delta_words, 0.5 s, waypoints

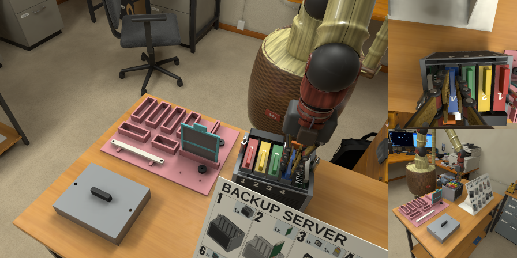R 239 556 414, 0 100 0, -95 0 32, 10. Camera 737, 1 72 69, 100 -2 0

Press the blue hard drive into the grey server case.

R up 7 away 3 tipaway 0 open 12
